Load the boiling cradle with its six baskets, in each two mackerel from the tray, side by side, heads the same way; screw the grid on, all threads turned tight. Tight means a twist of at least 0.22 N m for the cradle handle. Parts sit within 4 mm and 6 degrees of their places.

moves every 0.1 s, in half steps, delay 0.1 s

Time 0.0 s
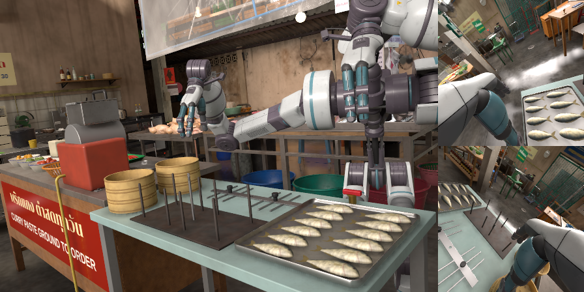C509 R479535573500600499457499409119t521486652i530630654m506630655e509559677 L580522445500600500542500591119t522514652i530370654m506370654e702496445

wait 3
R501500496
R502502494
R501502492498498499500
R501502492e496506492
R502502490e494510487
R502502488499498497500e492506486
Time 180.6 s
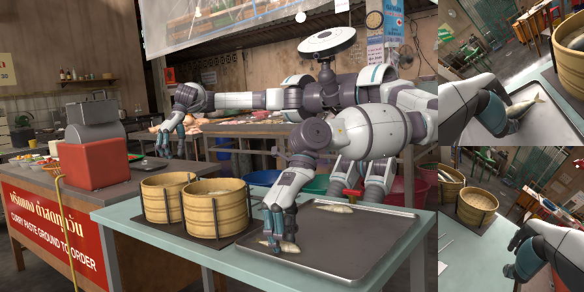C509 R452558593499600500429499429033t521531653i530585654m505585654e484515726 L533592441499600500565501576021t521471653i522413655m509446593e661540493

hold
Lt501499500
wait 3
R500500497
hold
Li500500499
R499502498
hold
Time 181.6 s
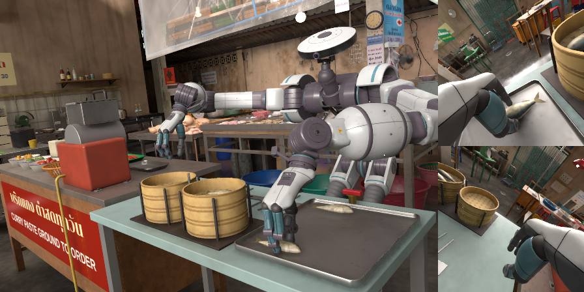C509 R452558593499600500429500429033t521531653i530585654m505585654e484515726 L533592441499600500565501576021t522471653i522413655m509446593e661540493

Li499499500
Lt500495499i501504500m500500499
L500508500502500499500t500490498i501508499m500501496
L500508500503500497500t500488497i501510498
L500508500505500496500t500491498m500500496
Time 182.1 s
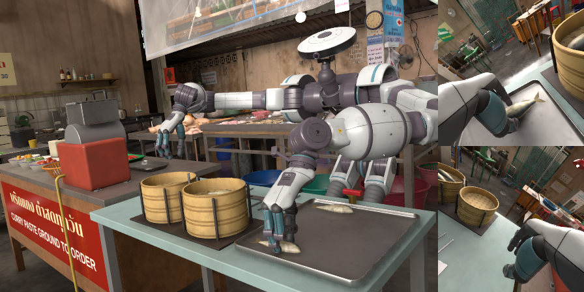C509 R452558593499600500429500429033t521531653i530585654m505585654e484515726 L533592441499600501565500576018t522469653i523414654m509446592e661540493

Lm500500496
Lm500500496
L501506502m500500496
L501496502498500501500t501492499m500500496
L501482502497500503500
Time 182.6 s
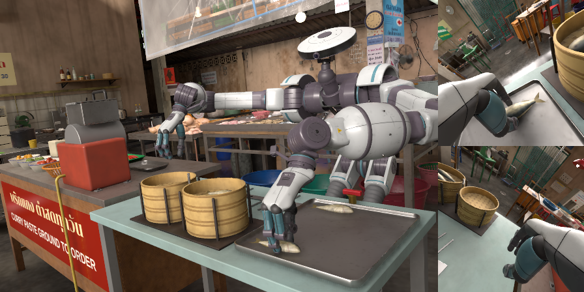C509 R452558593499600500429500429033t521531653i530585654m505585654e484516726 L532592441500600502565498576015t521466652i523415654m509446584e660540493

L501460502i501510498m500500497
L500440503e499470496
L492418509500502500500t501491498m500499498e495462497
L484404516497502500500e487458497
L472398526497502500500t501490498m500498498e473456499
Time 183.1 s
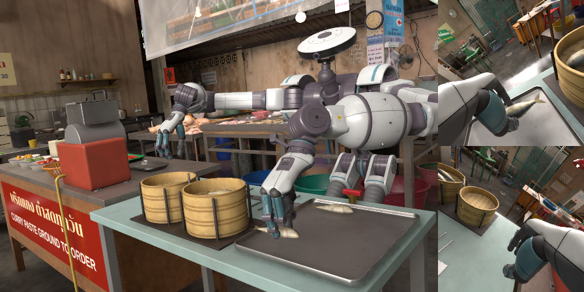C509 R452558593500600500429500429033t521531653i530585654m505585654e484516726 L532581442499600501565500576015t522467653i523416654m509446580e661535493

Re501492502 L461406537e466458502
L448416550500502500500e451460504
L437428559498504501500e447468508
L430442566e439474511
L426454571497502500500e433474513
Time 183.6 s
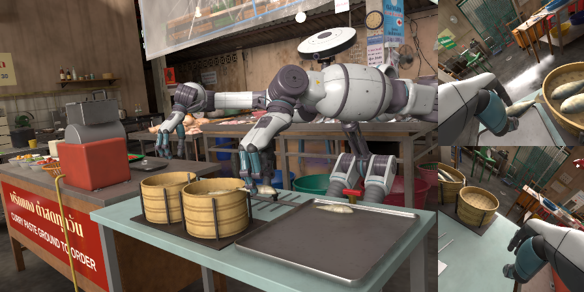C509 R452558593500600500429500429033t521531653i530585654m505585654e484515726 L522558452498600499567502574016t522466653i523416654m509444578e652525493

L423464576e429480517
L423472576497502500500e430478519
L420478576
L420484576498502501500
L417488579498502501500
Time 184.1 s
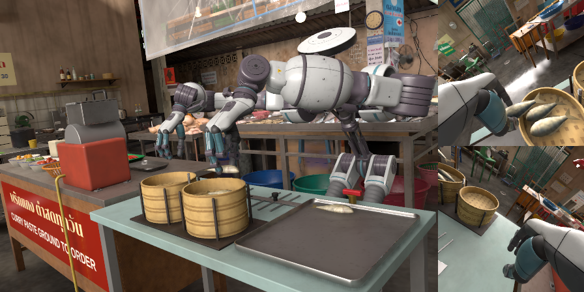C509 R452558593500600500429500429033t521531653i530585654m505585654e484515726 L502549470499600497568503573016t522466653i523416654m509444578e634520498

L418494580498502501500e426488532
L420500579497502500500e428488536
L420502579496502501500e428492538
L420510579e426498542
L419514577498502501500e422500546
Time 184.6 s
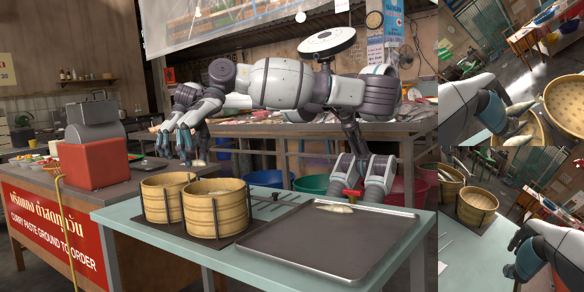C509 R452558593499600500429500429033t521531653i530585654m505585654e484515726 L482548490498600496569505572016t522466653i523416654m509444578e615518506

L420522576498502501500e424506549
L425528572498502501500e431508549
L437532562497502503500e448508540
L454536545t502490498
L475530526498502501500
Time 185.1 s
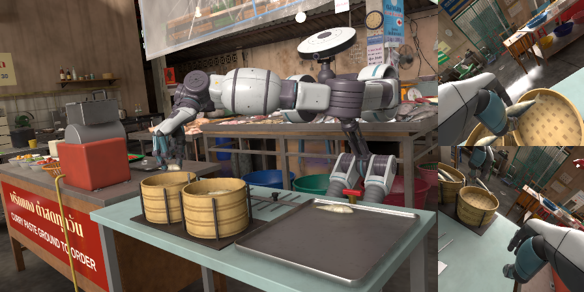C509 R452558593499600500429500429033t521531653i530585654m505585654e484515726 L464553508498600495570505571016t522466653i523416654m509444578e597519518

L489520512
L497512503
L497506503
L498502501
hold
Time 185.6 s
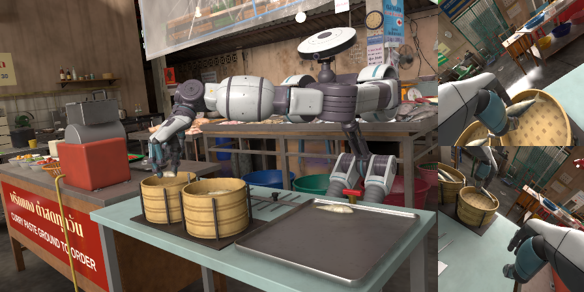C509 R452558593499600500429500429033t521531653i530585654m505585654e484515726 L459559513497600494571506570016t522466653i523416654m509444578e594521521

hold
hold
L502510499
L502524499
L502540499500498500500
L500544500
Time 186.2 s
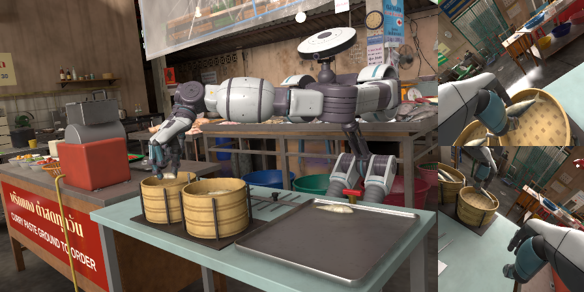C509 R452558593500600500429500429033t521531653i530585654m505585654e484515726 L459561513497600494571506570016t522466653i523416654m509444578e594522521

L500538500
L500526500
L500512500
L500506500
hold
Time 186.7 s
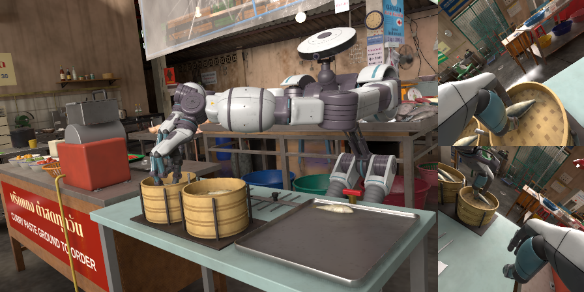C509 R452558593500600500429500429033t521531653i530585654m505585654e484515726 L459569513497600494570507571016t522466653i523416654m509444578e594527520

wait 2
Lt501495499i501505499
Lt499500500i500501500
L500494500t500501500i500499500
L500480500e500484500
L504460499e503474497
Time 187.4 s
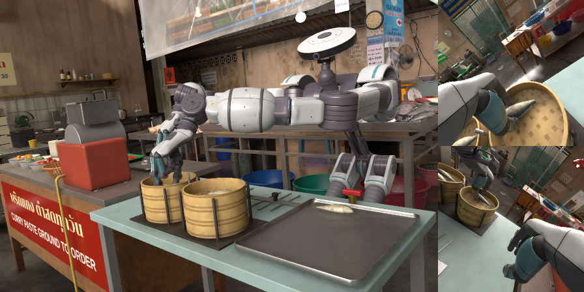C509 R452558593500600500429500429033t521531653i530585654m505585654e484515726 L459569513497600494570507571017t522467653i523415654m509444578e594527521

L512442498t500502500i500499500m500501504e508466494
L533440496t500503500m500501507
L563448492t499503500i500499501m500500507
L589462486502498499500m500500508
L607476482504498499500m500500507e591494438
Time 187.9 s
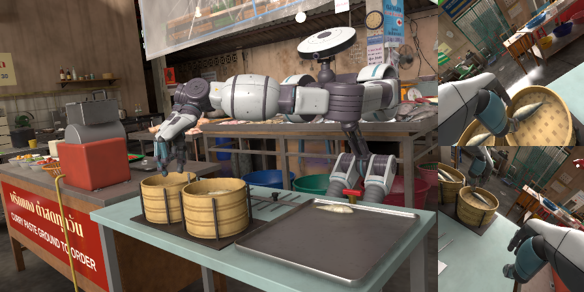C509 R452558593500600500429500429033t521531653i530585654m505585654e484514726 L463558512497600493570507571020t522469653i523414654m509445584e599521516

L615490483m500500503e601500437
L618502483503500497500m500500502e605508442
L618512486505498496500m500500502e606514449
L617520484e604516456
L615524483m500501502e608518461
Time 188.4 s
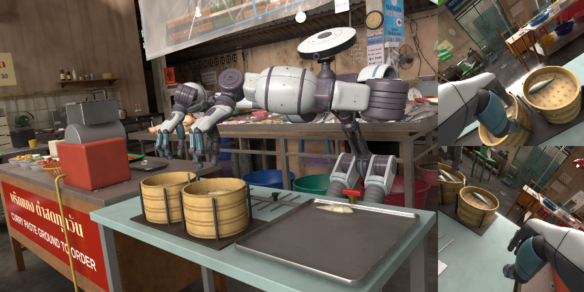C509 R452558593500600500429500429033t521531653i530585654m505585654e484515726 L493554508497600495569506572021t522470653i523413655m509445591e625522501

L615528483503500497500e607520466
L614532484505498496500e611520471
L614536484e609520478
L612538485505498496500e613520483
L611542484e612522488
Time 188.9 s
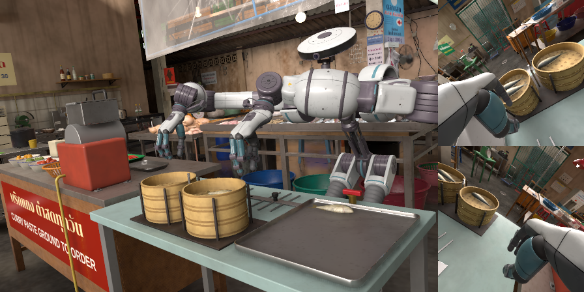C509 R452558593500600500429499429033t521531653i530585654m505585654e484515726 L522561504498600497569504573020t522471653i523413655m509446593e652526493

L611542484e611520494
L611544484504500499500e617518500
L609544485504498499500e620514505
L609544485
L602542486503498497500
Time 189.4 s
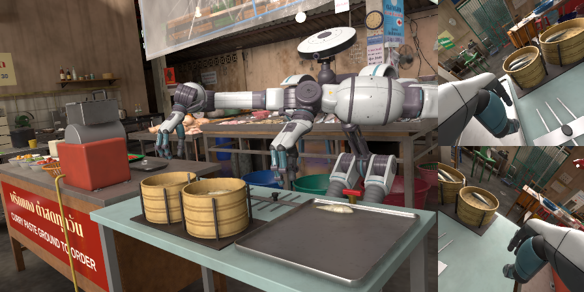C509 R452558593500600500429500429033t521531653i530585654m505585654e484514726 L548570501498600499568502573020t522470653i523413655m509446593e682531492

L592538486
L571530488503500497500
L546524493
L523514497
L510510500
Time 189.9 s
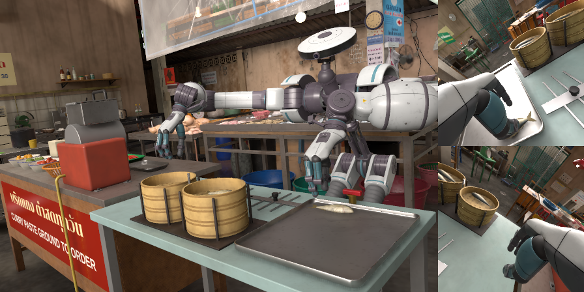C509 R452558593500600500429499429033t521531653i530585654m505585654e484515726 L571580497499600501568500574020t522470653i523413655m509446593e704534496

hold
hold
hold
L500510500
L500522500
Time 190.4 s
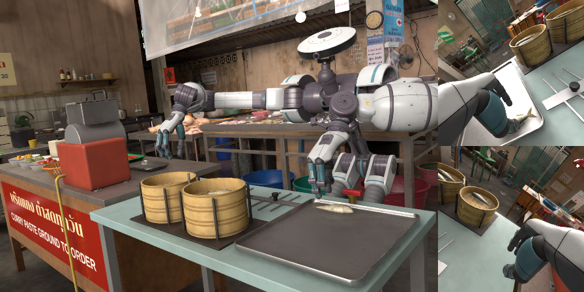C509 R452558593500600500429500429033t521531653i530585654m505585654e484514726 L573581497500600501568500574020t522470653i523413655m509446593e705534497

L500536500e498508501
L502544499e501506502
L505542496
L511532491
L519518482
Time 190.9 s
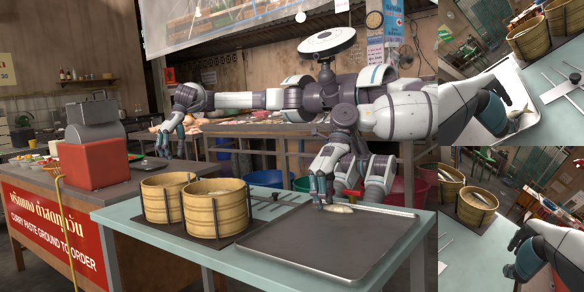C509 R452558593500600500429500429033t521531653i530585654m505585654e484515726 L573591497500600501567499574020t522470653i523413655m509446593e706536497

L525508477
L527506473
L527506473i499499500
L523508478
L519510485
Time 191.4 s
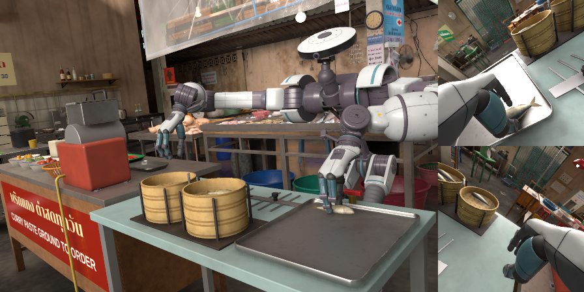C509 R452558593500600500429499429033t521531653i530585654m505585654e484515726 L579592491499600501568500574020t522471653i523414655m509446593e712536499

L511510491i499498500
hold
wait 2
L502510499500500497500t499497500i500501500
Lt499496500i500503500
Lt499496500
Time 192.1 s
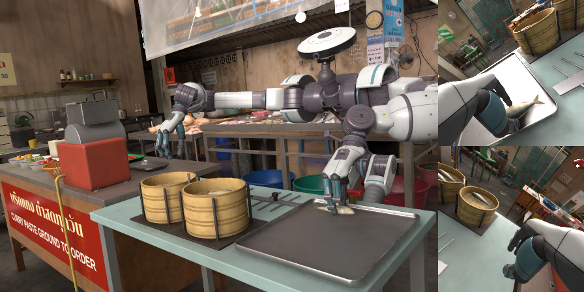C509 R452558593499600500429499429033t521531653i530585654m505585654e484515726 L580592490499600501568500574019t522470653i522414654m509446593e715535500

Lt499500500
Lt499497500i500502500m500500499
Lt500493498i501506499m500500497
Lt500488497i501510498m500501496
Lm500501496
Li501511498m500500496
Lt501491498m500500496
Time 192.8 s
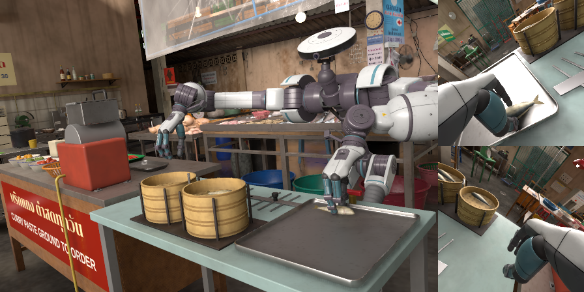C509 R452558593500600500429500429033t521531653i530585654m505585654e484515726 L580592489499600500568500574015t522466653i523415654m509447590e715535500

L501502502m500500496
L501492502t501491498m500500496
L497474503
L490452503t501494499i501507499m500500496
L472438510498500501500t501497500i501504499m500499497e467482488
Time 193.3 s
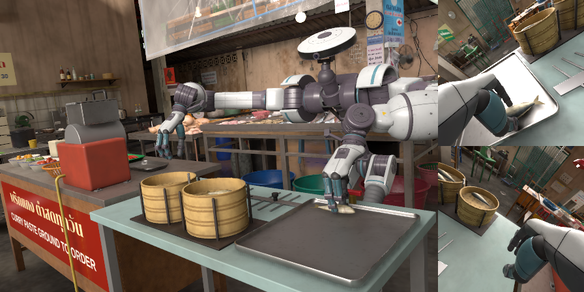C509 R452558593500600500429500429033t521531653i530585654m505585654e484515726 L580590489500600501567500574014t522466653i523416654m509446583e715535500

L444432517496500501500e441482479
L421436523m500499500e415484472
L407444525497502500500t500493499
L399450526496502501500t500494499m500499501
L399454528494502502500
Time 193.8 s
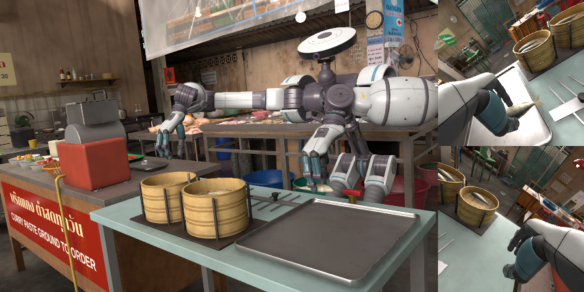C509 R452558593500600500429500429033t521531653i530585654m505585654e484515726 L566574494499600499568501573016t522467653i523416654m509445580e699531495

L398458530494502502500i500505499m500500501e390486486
L398460530494502502500t501495499e390482492
L396462531e387482497
L396466531496500501500t501494499e386486503
L395468529494502502500t500495499e390486508
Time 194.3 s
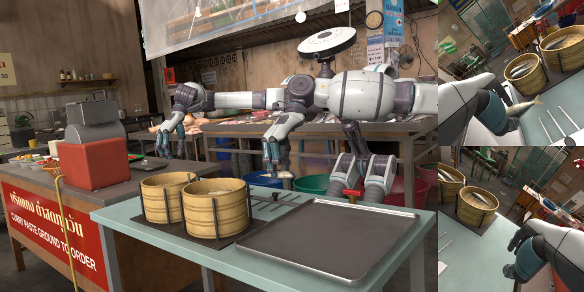C509 R452558593499600500429500429033t521531653i530585654m505585654e484515726 L540564501498600495569505572016t522467653i523416654m509445582e670528492

L395470529493502504500t500494499e392484514
L395474529494502502500t501493499i501506499m500500499e392484519
R500498500 L393476531494502502500t501492498i501508499m500499498e391484525
L392482529494502502500t501491498i501509498e396488528
L392484529495502504500t500490498i501510498e396488534
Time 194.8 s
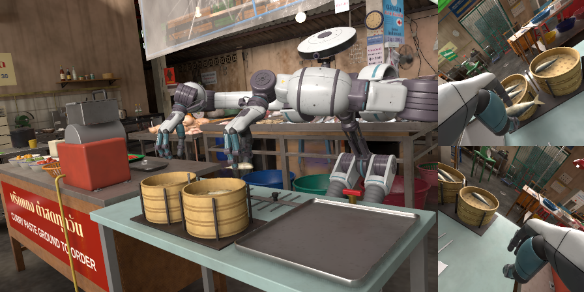C509 R452558593499600500429500429033t521531653i530585654m505585654e484514726 L516557507497600491570508571016t522466653i523416654m509445581e642524495

L392490529495502504500t501489497i502511497m500500499e401490537
L392494532494502505500e401490543
L392500529493500504500t501488497e404494547
L392506529494500502500i501511498e404496553
L402514526495502504500e418502549
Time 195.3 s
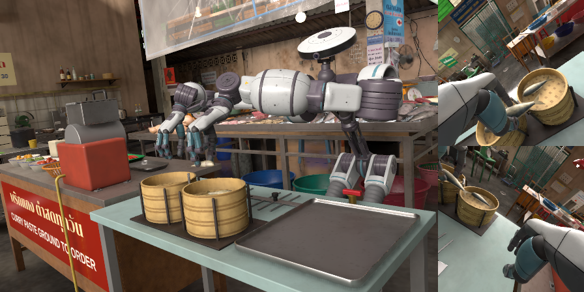C509 R452558593499600500429500429033t521531653i530585654m505585654e484514726 L485554516496599487570512570015t522466653i523417654m509444579e616521506

L420520522495502504500e436506542
L446520513
L469516507
L488510502
L497506500t501492498i501507498
